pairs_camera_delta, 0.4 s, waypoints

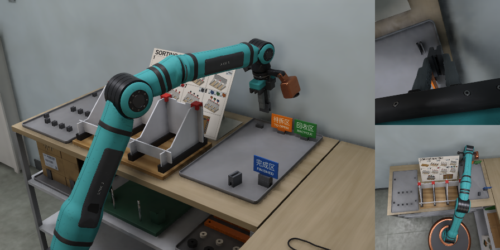R 300 -83 1787, 17 82 55, 64 -51 57, 21. Base. Camera 827, -5 -90 -44

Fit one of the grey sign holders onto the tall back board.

position x=+3 y=-60 z=-44 grip=-20 | base forward=+0 left=+0 turn_left=+0.0
